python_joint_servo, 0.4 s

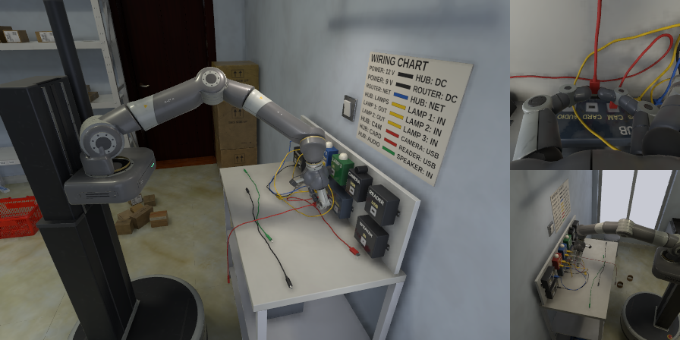R joints -26 67 -43 70 -105 -63 66, 792 64 52, 18 11 -98, -23 97 6, 9, tips 0 -18 158, 30 126 156, 0 15 160, -30 124 157. Torso joints 780. Camera 507 -860 671, 4 89 -45, 100 -4 -1
arm.servo_j([-0.454, 1.161, -0.749, 1.221, -1.838, -1.093, 1.149])
arm.gripper.move(0.009)
arm.move_thumb(0.000, -0.018, 0.158)
arm.move_index(0.030, 0.126, 0.156)
arm.move_middle(0.000, 0.015, 0.160)
arm.move_ring(-0.030, 0.124, 0.157)
torso.move(0.780)

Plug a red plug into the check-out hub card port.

arm.servo_j([-0.439, 1.187, -0.744, 1.171, -1.835, -1.099, 1.168])
arm.gripper.move(0.000)
arm.move_thumb(0.000, -0.011, 0.154)
arm.move_middle(0.000, 0.005, 0.154)
